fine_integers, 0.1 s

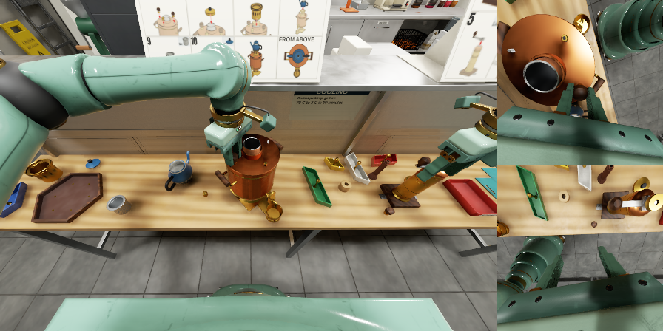R 378 -451 281, -2 -1 -100, 20 -98 0, 66. L 439 40 269, -1 0 -100, -84 55 1, 25. Base. Head 0 52. Camera 148 0 601, 62 0 -78, 0 -100 0
37840,-45121,28123,31216,3124,-268,6639,43908,3997,26858,14937,-27568,-58,2469,0,0,0,-10,9014

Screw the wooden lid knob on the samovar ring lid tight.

37805,-45109,28137,31212,3124,-265,6639,43763,3889,26810,10940,-29341,43,0,-5,-14,-1,-8,9013
